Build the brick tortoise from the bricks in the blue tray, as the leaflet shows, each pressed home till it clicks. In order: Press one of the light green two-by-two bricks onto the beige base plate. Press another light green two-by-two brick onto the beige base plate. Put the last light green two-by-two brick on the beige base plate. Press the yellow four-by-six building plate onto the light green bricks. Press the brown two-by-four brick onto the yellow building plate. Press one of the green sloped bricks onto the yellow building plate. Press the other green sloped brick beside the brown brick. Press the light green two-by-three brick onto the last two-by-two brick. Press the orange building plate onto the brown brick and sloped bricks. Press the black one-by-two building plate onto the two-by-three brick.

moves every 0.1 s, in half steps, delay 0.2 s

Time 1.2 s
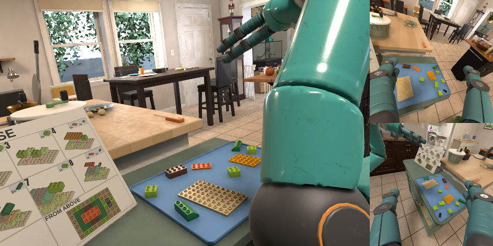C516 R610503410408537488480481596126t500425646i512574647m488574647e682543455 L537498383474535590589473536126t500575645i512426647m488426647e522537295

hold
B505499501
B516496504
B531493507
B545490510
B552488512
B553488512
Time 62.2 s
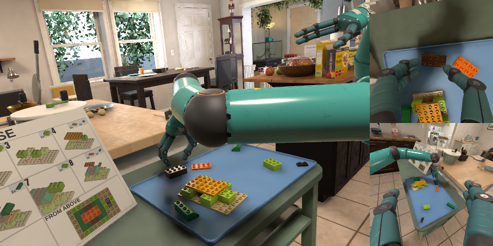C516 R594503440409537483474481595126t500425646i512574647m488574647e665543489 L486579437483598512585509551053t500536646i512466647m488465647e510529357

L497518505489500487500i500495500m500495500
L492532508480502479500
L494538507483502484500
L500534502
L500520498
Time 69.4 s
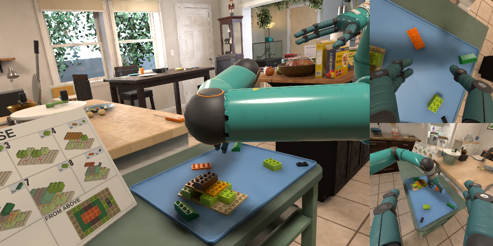C516 R594503440409537483474481595126t500425646i512574647m488574647e664543489 L530570449480592535547478586074t500546646i512455646m488455646e511531365

L545510592501490486500e534510592
L540516585502490490500
L525526559
L509532533502498498500
L499522512
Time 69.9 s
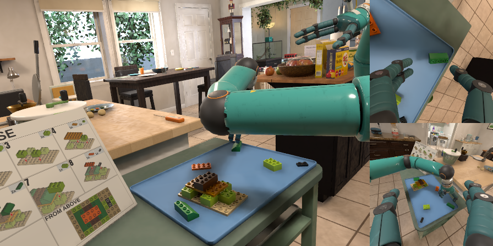C516 R594503440409537483474481595126t500425646i512574647m488574647e664543489 L542573473490594534534472590074t500546646i512455646m488455646e519535387

hold
L500500500
hold
L500500502498500500500
L499504512485500494500
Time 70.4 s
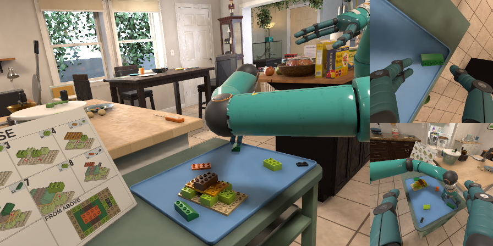C516 R594503440409537483474481595126t500425646i512574647m488574647e664543489 L542577476490593534534471590074t500546646i512455646m488455646e520537388

L497510524469500491500
L496512528461500491500
L498514526461502491500
L498524516471502491500
L498532508481500496500
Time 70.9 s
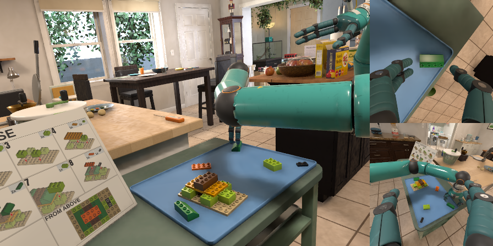C516 R594503440409537483474481595126t500425646i512574647m488574647e664543489 L542579481497600508533493594074t500546646i512455646m488455646e530534403

L497534503
L500526502
L498516500
L500506500
L500502500
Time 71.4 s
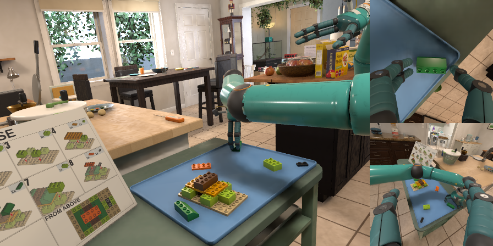C516 R594503440409537483474481595126t500425646i512574647m488574647e664543489 L542586482500600500533501594074t500546646i512455646m488455646e535536408

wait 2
L502500500t500495500i500505500m500505500
L504500499
Li500505500m500505500
Lt500495500i500505500m500505500
L494498499i500503500m500503500
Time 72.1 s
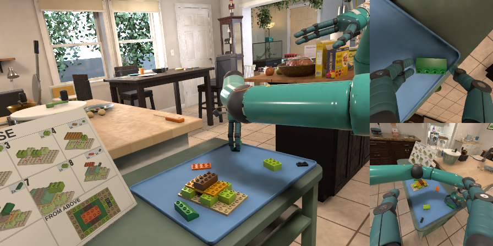C516 R594503440409537483474481595126t500425646i512574647m488574647e664543489 L542587482499600500533500595067t500543646i512458646m488459646e535536408

L487498495t500486498i500511499m500511499
L483500494t500497499i500502500m500502500
L481500494t500492499i500506500m500508500
L483500494t500489498i500506499m500511499
L485500494t500492499i500503500m500508499
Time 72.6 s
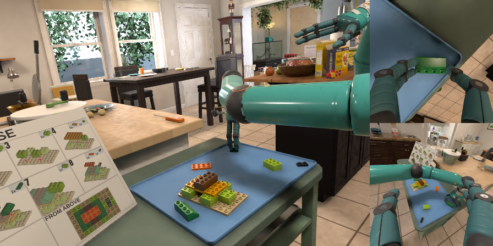C516 R594503440409537483474481595126t500425646i512574647m488574647e664543489 L539586481499600500533500594057t500538645i512466646m488461646e534536406

Lm500509499
Lt500495499i500501500m500507499
Lt500496500m500506500
Lt500497500i500499500m500505500
Lt500498500m500504500
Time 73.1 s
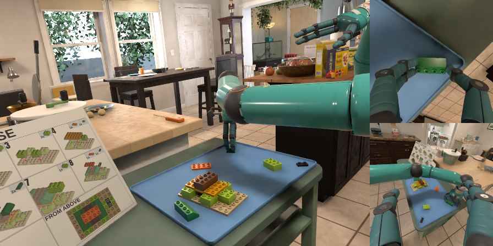C516 R594503440409537483474481595126t500425646i512574647m488574647e664543489 L537586480499600500533500595056t500537645i512466646m488461647e533536406

Lt500499500i500499500m500501500
Lt500501500m500499500
Lt500502500i500498500m500498500
Lt500503500i500496500m500497500
Lt500504500i500495500m500496500
Lt500507500i500491500m500495500
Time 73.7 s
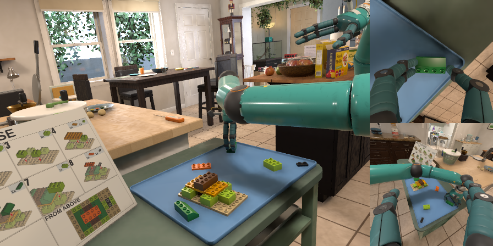C516 R594503440409537483474481595126t500425646i512574647m488574647e664543489 L537586480499600500533500595060t500539645i512465646m488459647e533536406

Lm500497500
hold
Li500497500
hold
hold
L500502500
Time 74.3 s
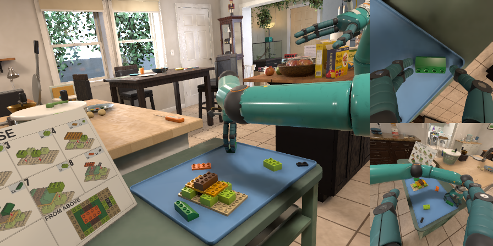C516 R594503440409537483474481595126t500425646i512574647m488574647e664543489 L537586480499600500533500595073t500546646i512455646m488455647e533536406

L500510500
L500516500
L500514500
L500508500
hold
hold
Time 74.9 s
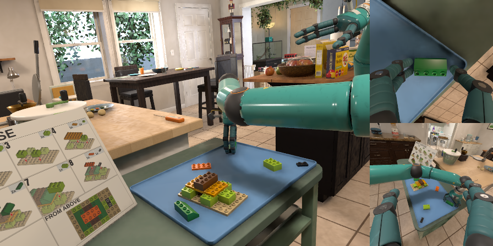C516 R594503440409537483474481595126t500425646i512574647m488574647e664543489 L537589480499600500533500594074t500546646i512455646m488455647e533537406

L498502498500496498500t500496500i500505500m500504499
L497502497500494498500t500488500i500512500m500511500
Lt500488500i500512500m500512500
L500502500t500489500i500511500m500512500
Lt500493499i500506500m500505500
L500500500t500480495i500515497m500513497
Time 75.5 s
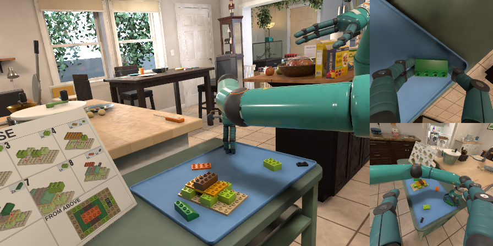C516 R594503440409537483474481595126t500425646i512574647m488574647e664543489 L537589480500600500530500595060t500539646i512462647m488462647e533537405

L500488500t500468490i500524495m500522495
L500472500502500500500t500468490i500526494m500524495
L496452489509502504500t500466489i500529493m500527494
L489440475517506508500
L475446455524508512500
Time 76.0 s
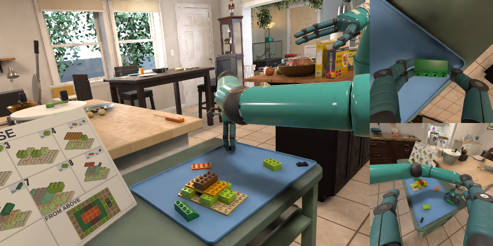C516 R594503441409537483474481595126t500425646i512574647m488574647e664543489 L536583479499600503531498595057t500537645i512463647m488463646e530535403

L467458437531510515500
L462470422532512520500
L459478411531516526500
L456486406521518525500
L456490406508518520500
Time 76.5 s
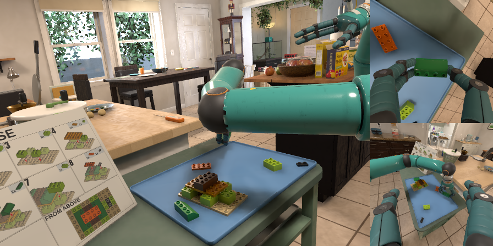C516 R594503440409537482474481595126t500425646i512574647m488574647e664543489 L527573461483594531543479588057t500537645i512463647m488463646e513531374

L453494407494518515500
L451496409486516509500
L449498410475516501500
L449498410465516490500
L448500412461516481500
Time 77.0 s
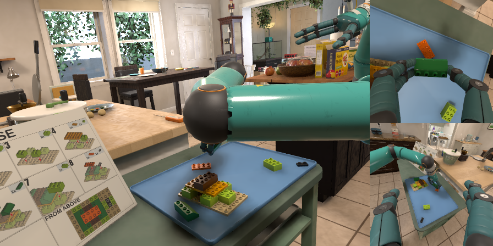C516 R594503440409537482474481595126t500425646i512574647m488574647e664543489 L514571436477593529559490580057t500537645i512463647m488463646e509524347

L448502412462514477500
L453506419468512476500
L458514431478508481500
L472524453488504489500
L488532479
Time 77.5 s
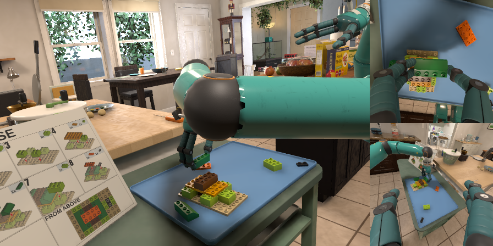C516 R594503440409537483474481595126t500425646i512574647m488574647e664543489 L502573413498600501567500574057t500537645i512463647m488463646e510520338

L499528496
L502518500
L500510502
L500506500
L500504500
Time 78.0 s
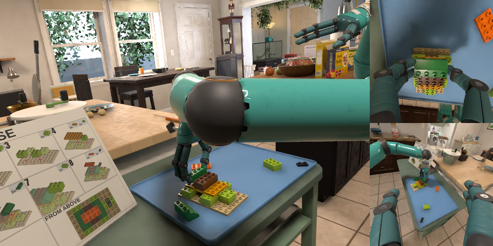C516 R594503440409537483474481595126t500425646i512574647m488574647e664543489 L500579410500600499568501574057t500537645i512463647m488463646e510521336

hold
L500502500
hold
hold
hold
L502502498498500502500
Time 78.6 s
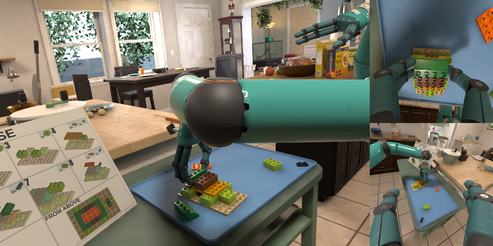C516 R594503440409537483474481595126t500425646i512574647m488574647e664543489 L500579410499600499568501574057t500537645i512463647m488463646e510522336

L507502497
L507502497
L502502498
hold
L500502500
L500504500
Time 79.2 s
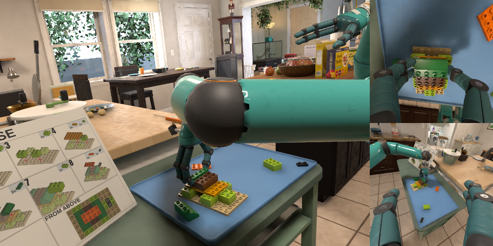C516 R594503440409537483474481595126t500425646i512574647m488574647e664543489 L501580410499600498568502574057t500537645i512463647m488463646e510522336

hold
L500504500
L500508500
L500512500
L500516500
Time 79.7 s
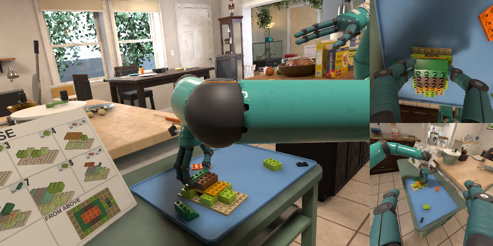C516 R594503440409537483474481595126t500425646i512574647m488574647e664543489 L501581410499600498568502574057t500537645i512463647m488463646e510522336

L500524500
L500532498
L500530498
L498528498
hold
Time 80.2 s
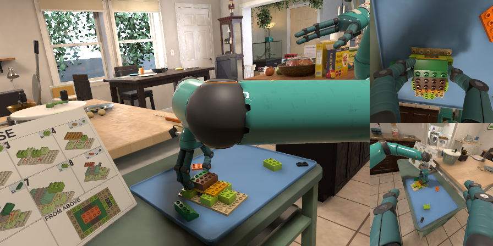C516 R595503440409537483474481595126t500425646i512574647m488574647e664543489 L501582410498600499568502574057t500536645i512462646m488462646e510522336

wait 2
L498520500t500483496i500515498m500514498
L498512500t500499500i500501500m500501500
L500508500t500501500i500499500m500499500
L500504500t500502500i500497500m500497500
L500498500t500503500i500497500m500497500
L500494500t500507500i500493500m500493500
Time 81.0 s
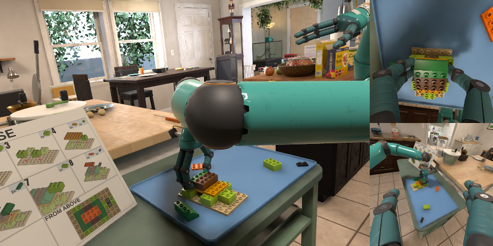C516 R594503440409537483474481595126t500425646i512574647m488574647e664543489 L501582410499600498568502574061t500539645i512460646m488460646e510523336

L500480500t500508500i500495500m500495500
L498466498502498502500t500505500m500497500
L499458487508488510500t500502501
L499458475516476518500
L497472467523464524500
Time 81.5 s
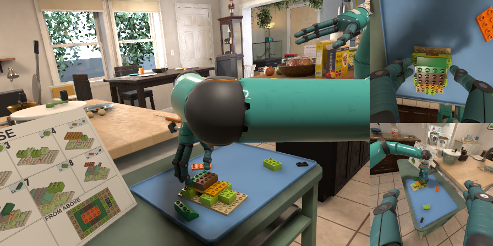C516 R594503441409537483474481595126t500425646i512574647m488574647e664543489 L501576409495600501565502576074t500546645i512455646m488455646e511519334

L496488462527456525500
L497496460527448516500
L496498462523444507500
L494498464518442500500
L494500464516440493500
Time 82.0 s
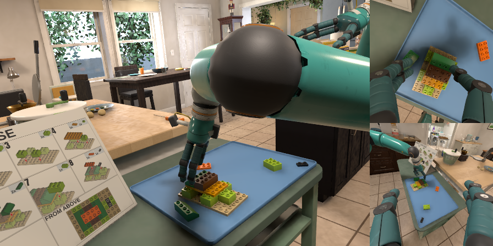C516 R594503440409537483474481595126t500425646i512574647m488574647e664543489 L500572399474595516527492596074t500546646i512455646m488455646e520505316

L494502462512440491500
L493502459510440490500e517486477
L490504455512440491500
L488508454513442495500
L489520467511460498500
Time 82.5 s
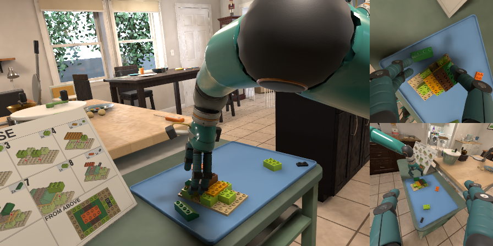C516 R594503440409537483474481595126t500425646i512574647m488574647e664543489 L498572388472595513471479593074t500546646i512455646m488455646e526499309

L489530483506480499500
L491522494502492500500
hold
hold
hold
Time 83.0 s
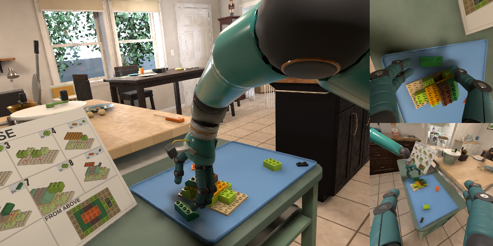C516 R594503440409537483474481595126t500425646i512574647m488574647e664543489 L495577384470595512452474584074t500546646i512455646m488455646e528497308

L490512510492500482500
L480524516484500463500
L482538516483500459500
L487544511486500464500
L495542505490502479500
L498534500
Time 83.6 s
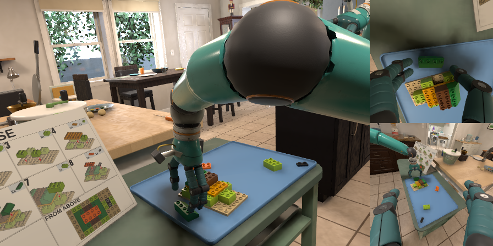C516 R594503440409537483474481595126t500425646i512574647m488574647e664543489 L493583386494600502449495586074t500546646i512455646m488455646e519508317

L500520498500500500500
L500510500
hold
hold
hold
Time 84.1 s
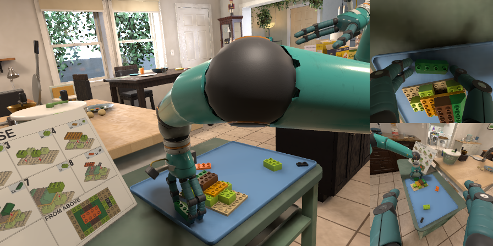C516 R594503440409537483474481595126t500425646i512574647m488574647e664543489 L492589386501600500449500586074t500546646i512455646m488455646e517511319

Lt500492500i500509500m500509500
Lt500488500i500512500m500512500
Li500512500m500512500
Lt500500499i500501500m500501500
Lt500488498i500508499m500508499
Lt500475494i500517497m500517497
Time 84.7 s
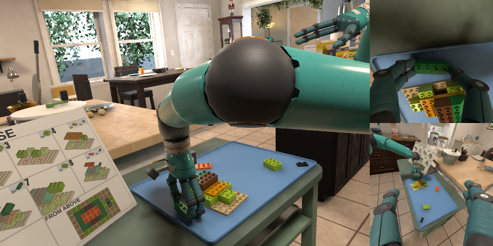C516 R594503440409537483474481595126t500425646i512574647m488574647e664543489 L492589386500600500449500586060t500540646i512463647m488463647e517511319

Lt500466490i500524494m500525494
Li500525494
Lt500467489i500528493m500528493
hold
L500492500
L500478500
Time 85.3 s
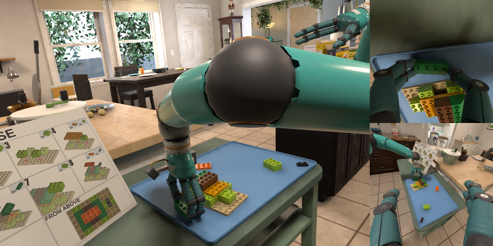C516 R594503440409537483474481595126t500425646i512574647m488574647e664543489 L492589386500600500449500586057t500537645i512463646m488463646e517511319

L502464500503512507500
L506454501506528518500
L509450504508538527500
L515454506508544528500
L519464508503548523500
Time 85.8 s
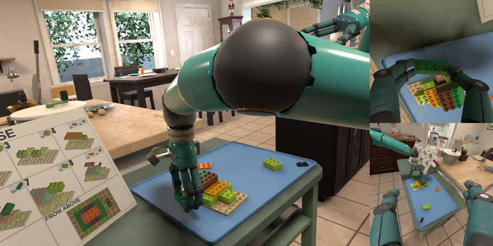C516 R594503440409537483474481595126t500425646i512574647m488574647e664543489 L493580387489599504465492593057t500537645i512463646m488463646e521505315

L522472513500550518500
L527478516497552514500
L531484517492552508500
L532490520489552504500
L532494522486552497500
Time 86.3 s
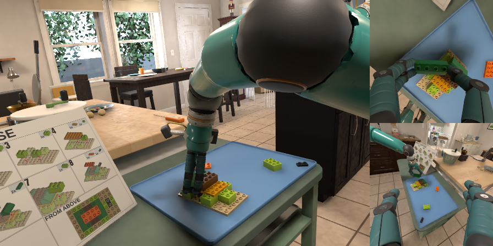C516 R594503440409537483474481595126t500425646i512574647m488574647e664543489 L499572390477597512513491599057t500537645i512463646m488463646e524500311

L532496522484550490500
L532498522483548484500
L535506524482546481500
L537514527480542479500
L530524521486530482500
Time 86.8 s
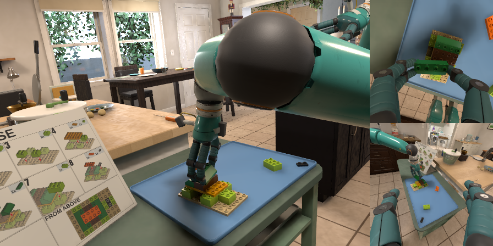C516 R594503440409537483474481595126t500425646i512574647m488574647e664543489 L509572396491599505557501582057t500537645i512463646m488463646e518508319

L514532509494514490500
L504530501
L500520498
L500512498500500502500
L500508500
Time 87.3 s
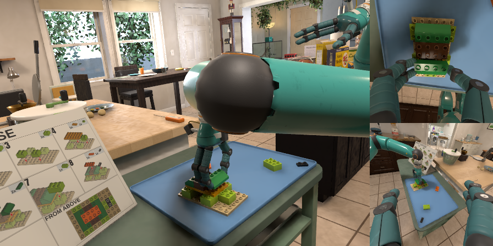C516 R594503440409537483474481595126t500425646i512574647m488574647e664543489 L513578399500600499568501573057t500537645i512463646m488463646e514514325

hold
L500502500
hold
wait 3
L497500503
L495500505500500502500e498498508
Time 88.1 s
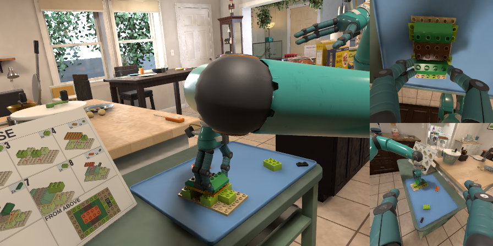C516 R594503440409537483474481595126t500425646i512574647m488574647e664543489 L513579399499600499568502573057t500537645i512463646m488463646e514514325

L497502503
L500502502
hold
L500502500
hold
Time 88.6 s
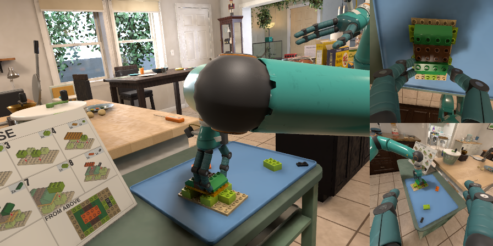C516 R594503440409537483474481595126t500425646i512574647m488574647e665543489 L512580399498600499568502573057t500537645i512463646m488463646e514514326

L500502500
L500506500
L500508500
L500510500
L500516500
L500524498
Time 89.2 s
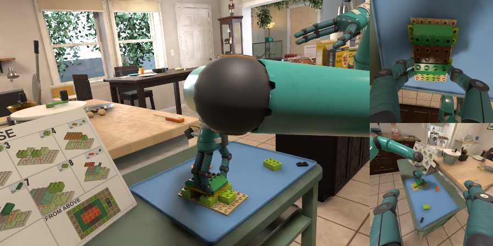C516 R594503440409537483474481595126t500425646i512574647m488574647e665543489 L512581400498600499568502573057t500537645i512463646m488463646e514514326

L500530498
L500530498
L500526498
hold
hold
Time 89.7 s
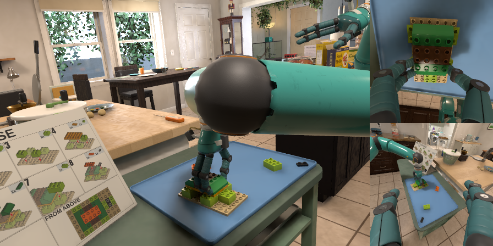C516 R595503440409537483474481595126t500425646i512574647m488574647e665543489 L512582400497600499568502573057t500537644i512463646m488463646e514515326

hold
L500528498
L500530498
hold
hold
L500530498
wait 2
L500520498t500483497i500514498m500514498
L500512498t500501500i500501500m500501500
L500506498t500502500i500499500m500499500
L500502500t500503500i500498500m500498500
L500496500t500503500i500497500m500497500
L500492500t500506500i500494500m500494500
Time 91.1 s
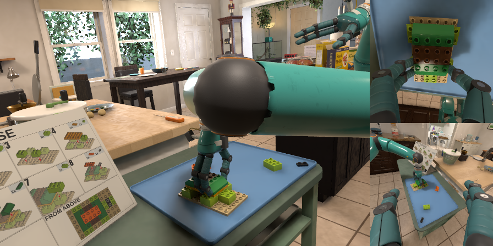C516 R594503440409537483474481595126t500425646i512574647m488574647e664543489 L512582400498600499568502573062t500540644i512461646m488461646e514515326

L500476500t500506501
L503462503502502502500t500504501i500497500m500497500
L529458517510504510500m500499501
L560464534520510519500
L582478545528516523500
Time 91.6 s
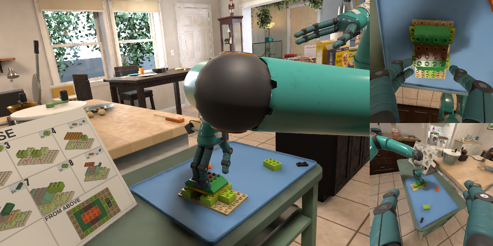C516 R594503440409537483474481595126t500425646i512574647m488574647e665543489 L515575401494600502569502573073t500546645i512456646m488455646e514513325

L594492554528522521500
L597498559518526512500e479532565
L595500559508528502500
L595502561502528498500
L595504559500526498500
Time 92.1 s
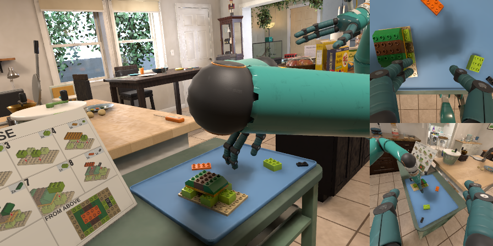C516 R594503440409537483474481595126t500425646i512574647m488574647e664543489 L538572416483596523582501557073t500546645i512456646m488455647e511519338

L591508558502522500500
L584512554505518503500
L556522542505512503500e515526577
L527530527
L508522512
